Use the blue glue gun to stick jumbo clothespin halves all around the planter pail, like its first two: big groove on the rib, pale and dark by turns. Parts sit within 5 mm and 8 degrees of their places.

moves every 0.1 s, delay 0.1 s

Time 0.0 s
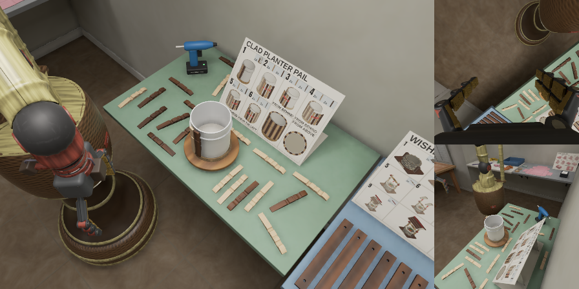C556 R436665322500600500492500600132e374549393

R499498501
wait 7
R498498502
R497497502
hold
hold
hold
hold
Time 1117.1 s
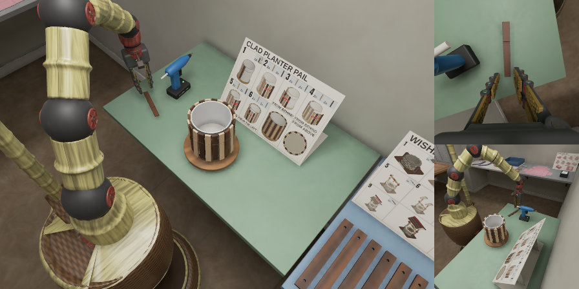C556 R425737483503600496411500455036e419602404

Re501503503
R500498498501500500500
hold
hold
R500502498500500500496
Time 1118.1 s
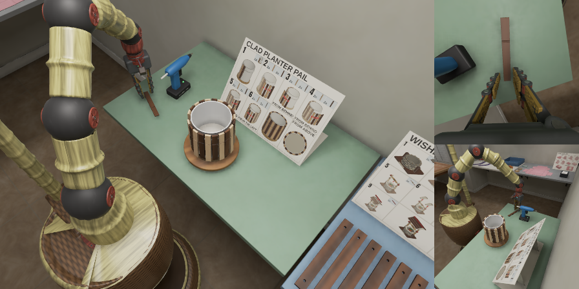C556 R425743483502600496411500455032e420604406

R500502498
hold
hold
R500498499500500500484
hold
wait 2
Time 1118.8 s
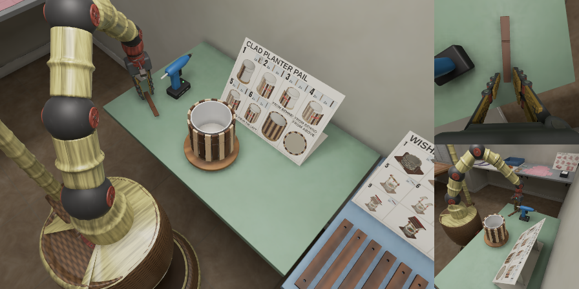C556 R425745482502600496411500455032e420605407

hold
hold
hold
hold
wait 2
R501492498500499500500
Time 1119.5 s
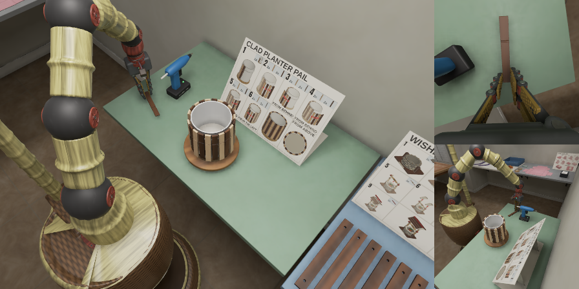C556 R425745482502600496411500455018e420605407

R502486495498498499500
R507481486493494496500
R512481474487488492500
R519486461481482487500
R524491451477477482500
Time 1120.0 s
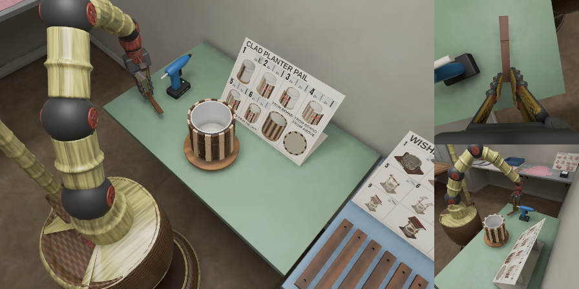C556 R429738475511598484417500444018e419603405

R527495445476475478500
R528495445478474475500
R529495445480474472500
R528495445482474471500
R528494446485475469500
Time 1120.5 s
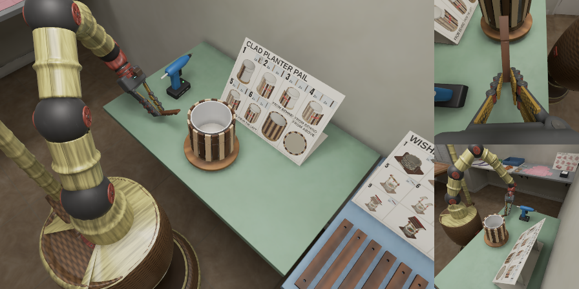C556 R441736450554576466446500416018e410604405

R527494447488474468500
R527495448491474467500e469525513
R527494449494475468500e469536519
R527495456497477471500e476542524
R527497464499481476500
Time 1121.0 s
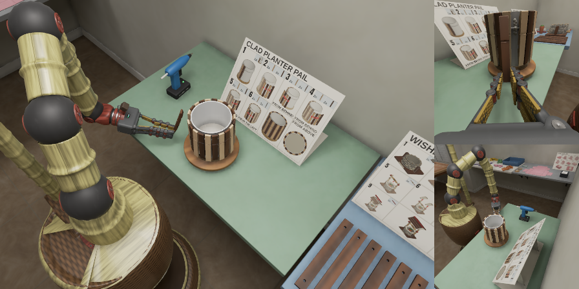C556 R457734421597522493493500400018e396613408

R523497478500488485500
R516498489500494493500
R508499495500498497500
R503499497
hold
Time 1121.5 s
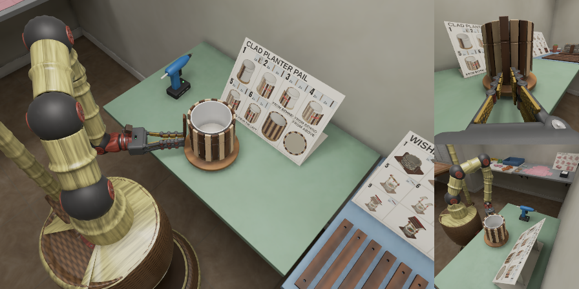C556 R466734413600503509509500400018e394627416

hold
R502500498500501500500
R504501498500502500500
R505501498
R505500498
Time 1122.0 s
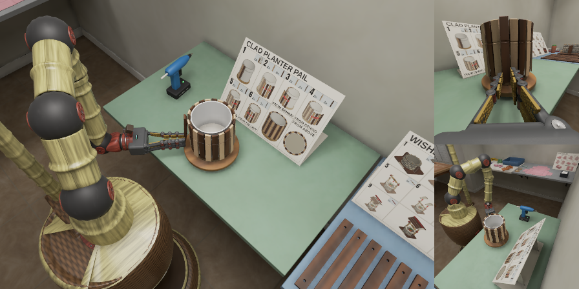C556 R467734413600503507507500400018e395628416

R504500498501501501500
R503499499
R501498499500500500500
hold
hold
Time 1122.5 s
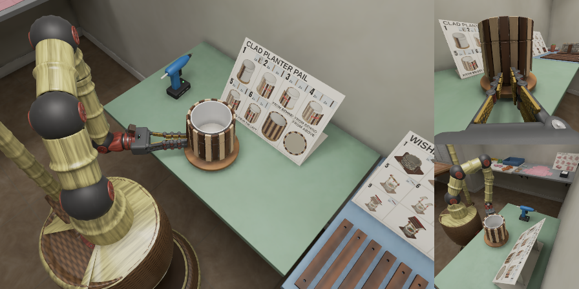C556 R468734413600504507507500400018e397628417

hold
R501499499
R502499499
R502499499
R502498499
hold
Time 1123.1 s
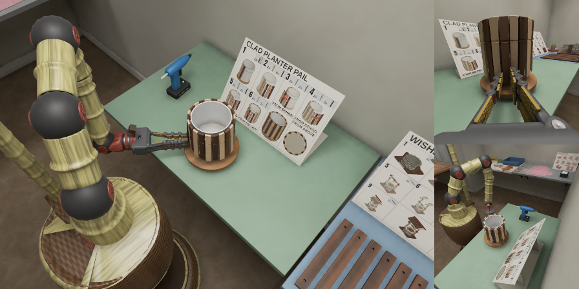C556 R469734413600503507507500400018e398628417

R501499499
R501499499
R502499499
hold
hold
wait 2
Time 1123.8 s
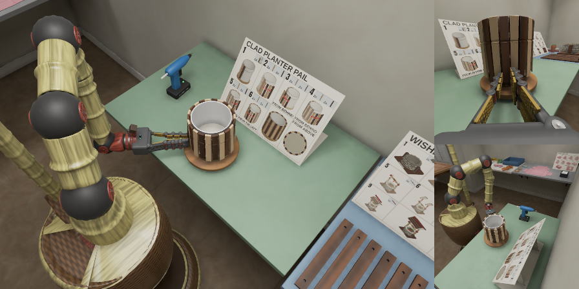C556 R470735413600503507507500400018e399628417

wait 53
R501498499500500500509
hold
hold
hold
hold
hold
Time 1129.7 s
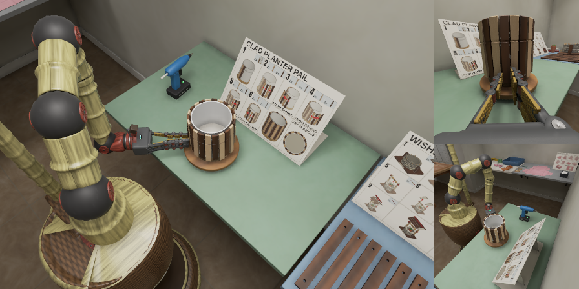C556 R470734413600503507507500400022e399628417

hold
hold
R498499498
R496499498
R489498498
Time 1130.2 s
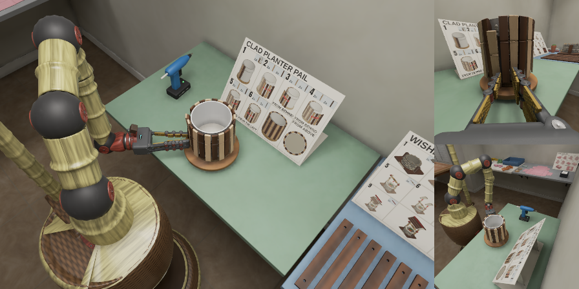C556 R470734413600503507507500400028e399628417

R481498498
R476497497
R477497497
R485498498
R494499499
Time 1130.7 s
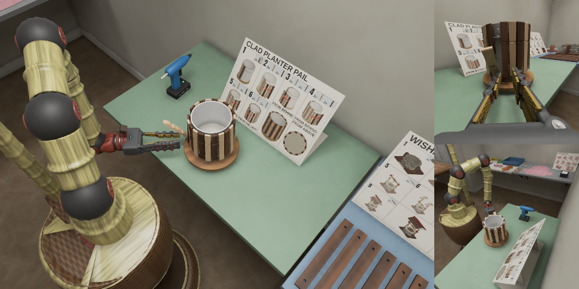C556 R460734412600503507507500400028e389628414

hold
hold
hold
hold
hold
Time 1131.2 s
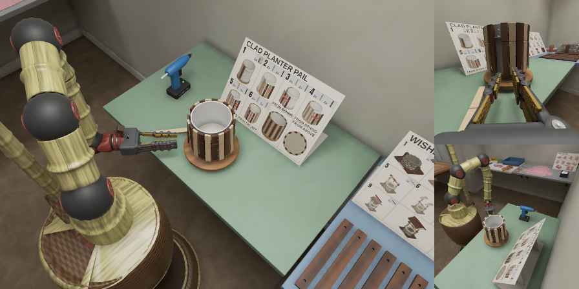C556 R459734412600503507507500400028e387628414

hold
hold
hold
R499498498
R496496498
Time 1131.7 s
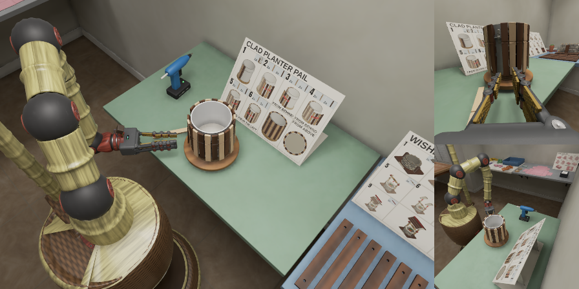C556 R459734412600503507507500400028e387628414

R492494500500500502509
R491490507500499509500
R493486516499498518500
R501486527497498529500
R508488534496497537500
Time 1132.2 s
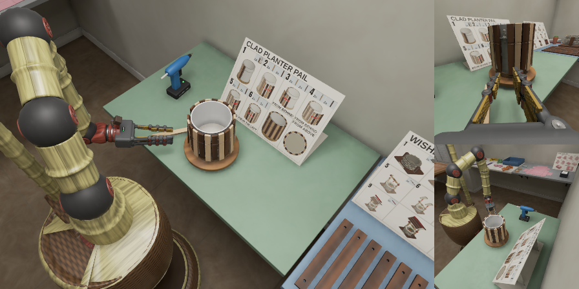C556 R455731416598516508508500400031e389615405

R506490533495496540500
R497493524495495540500
R488495516494495539500
R482497508495496535500
R478500501495496531500
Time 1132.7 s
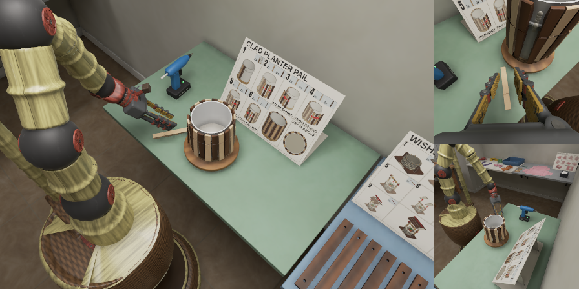C556 R455727431560580509516499401037e414585371

R477503495495497528500
R477506494494497527500
R477512493494497526500
R480517494495497523500
R489516495497499514500
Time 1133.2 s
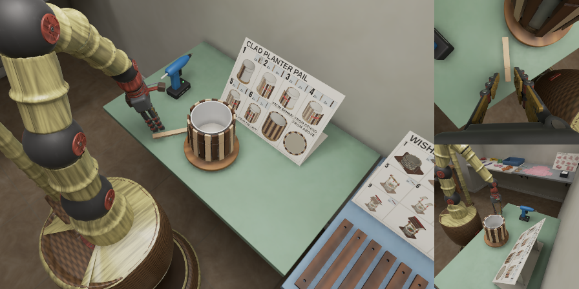C556 R443730430516599504522500403037e421580362

R496512497
hold
R498501497
R499499497
hold
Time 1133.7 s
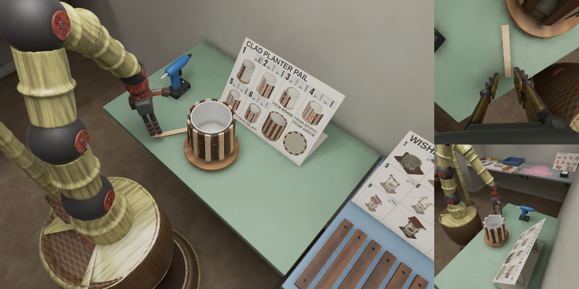C556 R441735429508600502523500403037e423581367

hold
R499503498499499502497
R499508498499499503500
R498514498499499504500
R498517497499498505500
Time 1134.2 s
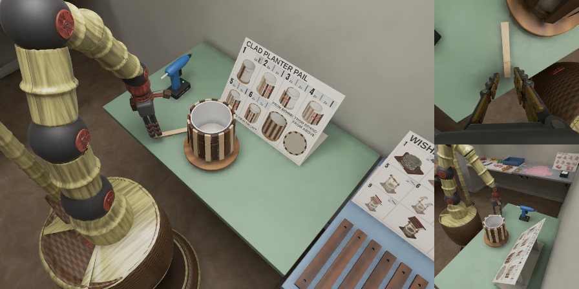C556 R441737429505600501524500403037e424582369

R498516497499499504500
R499513498500499502500
R499509499
R500506499
R500502498
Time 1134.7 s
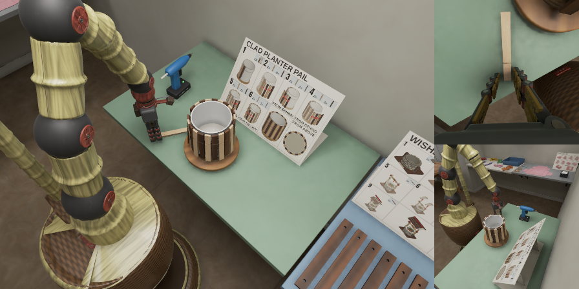C556 R441745429500600500526500403034e427585377

hold
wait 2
R500499499
R500500499
hold
R500500499
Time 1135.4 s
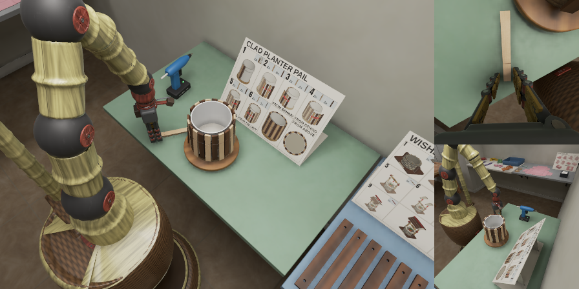C556 R441746428500600500526500403034e427586378

hold
hold
R500499499
R500500499
R500498499
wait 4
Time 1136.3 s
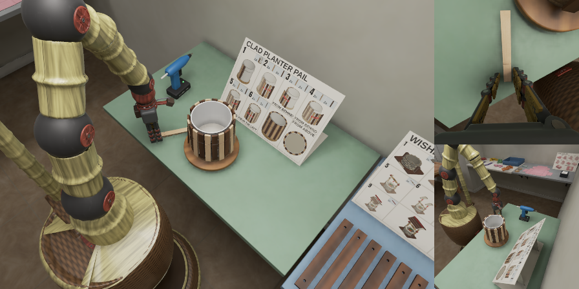C556 R441746429500600500526500403034e427586378

hold
R500497498500500498500
R499496498501500496500
R499495498502500495500
R499495498502500496500
R500496499501500497500
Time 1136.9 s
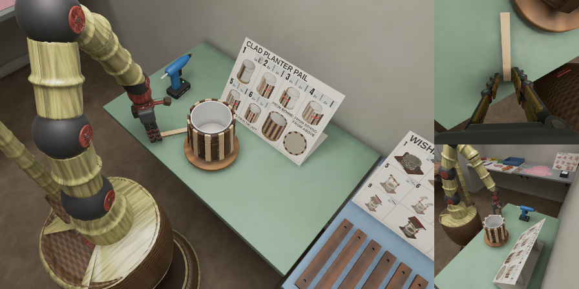C556 R440745428505600501526500403034e426585377

hold
hold
hold
hold
R500498499500500500482
hold
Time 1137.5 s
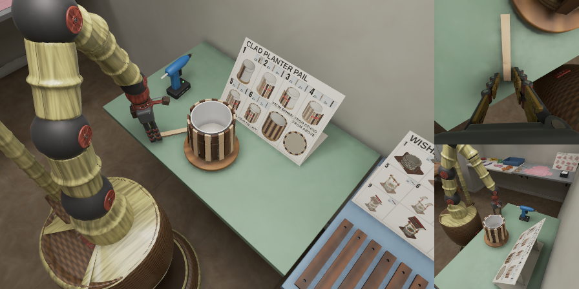C556 R440745428507600502526500403034e425585376

hold
hold
hold
hold
hold
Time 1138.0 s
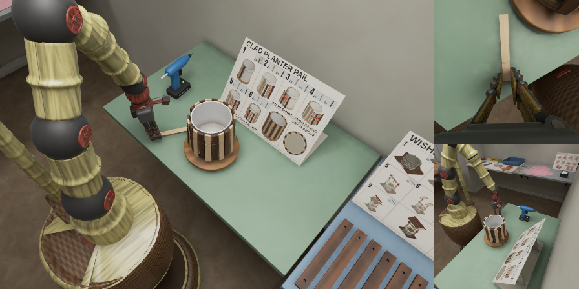C556 R440745428507600502526500403019e425585376

hold
R500495498
R500491498
R500485499
R500482499
R500484499
R500489499
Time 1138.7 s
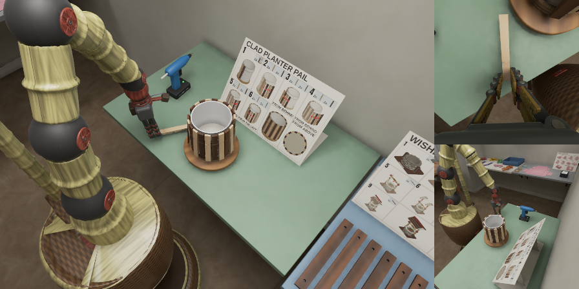C556 R440740428507600502526500403018e424583371

R500494499
hold
hold
hold
R500492499
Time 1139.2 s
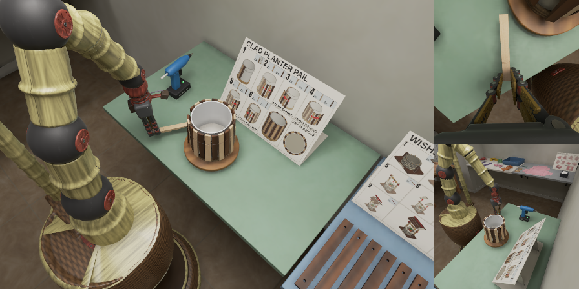C556 R440737428507600502526500403018e423582369

R500484500500501500500
R498476501500506501500
R496473503500512502500
R493477508500521504500
R491485512500529506500
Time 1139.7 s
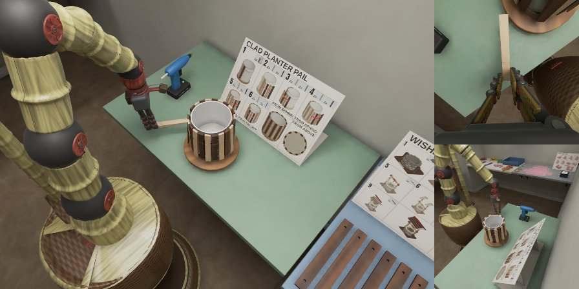C556 R439728430506600501514501401018e422580362

R489491514500535507500
R488492514501537507500
R489491514502537507500
R491491512504537507500
R496491508505538506500
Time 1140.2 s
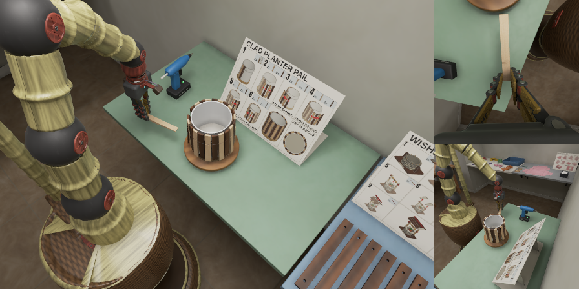C556 R433723438494600503452500412018e422580363

R500492504504538504500
R504492501504538503500
R506492499505537503500
R507491498505537502500
R507491498505538501500
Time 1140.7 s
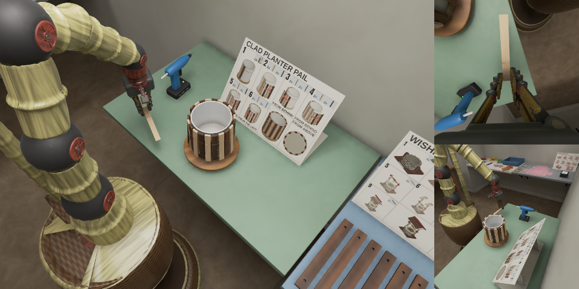C556 R434720439493598516407500463018e421579356

R506492498505538500500
R506492498505537500500
R507492497505536499500
R507491498505536498500
R507492498504535498500
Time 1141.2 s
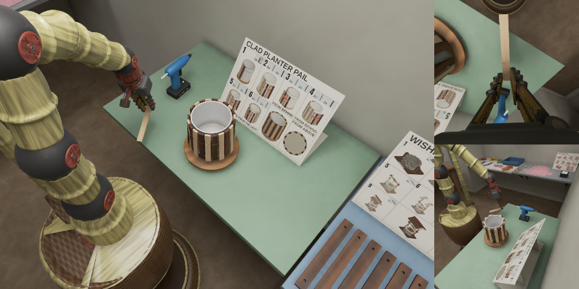C556 R438716439508596525404500529018e419577348

R507492498504534498500
R507493497505532496500
R508492496507531493500
R510492494509528490500
R511493493510524486500
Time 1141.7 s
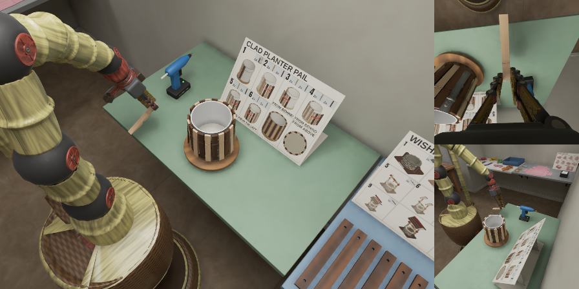C556 R442713438530592524436501577018e417577345

R513494491511521482500
R514494490512521478500
R516493489512522474500
R517492488510523470500
R517493487507523469500
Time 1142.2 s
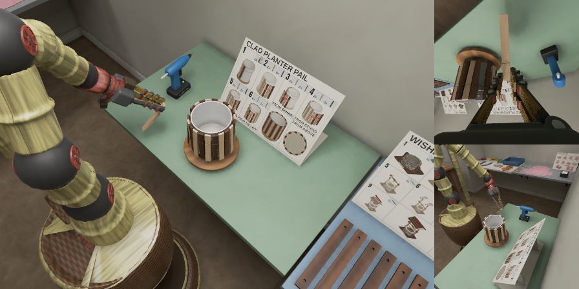C556 R449710433570569521471500596018e414580352

R517493487505523468500
R517492485502523468500
R516492484500523469500
R516493484497522470500
R518495485496518476500
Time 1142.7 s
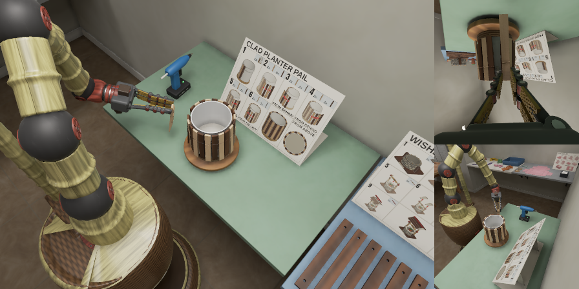C556 R458707428597521488512500599018e403596387

R520496486496512484500
R518497488498506492500
R513498491
R507498495500501499500
hold
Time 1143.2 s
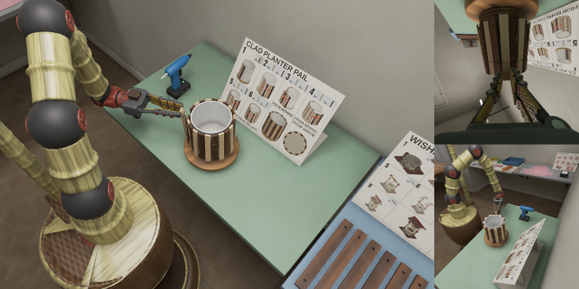C556 R466706423596500473527500596018e405608403

hold
hold
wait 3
R501499498
R501498497
R502498496
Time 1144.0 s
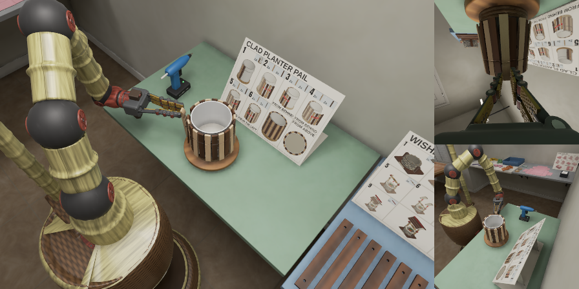C556 R466706423596500473527500596018e406608404

R503498496501500500500
R504498496
R504498497
R504498497
R504499497
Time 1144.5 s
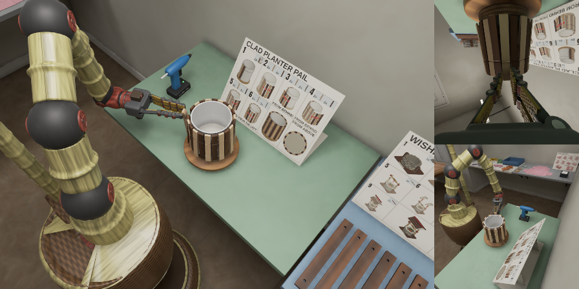C556 R468705422596500473527499596018e407608403

R504499498
R503498498
hold
hold
hold
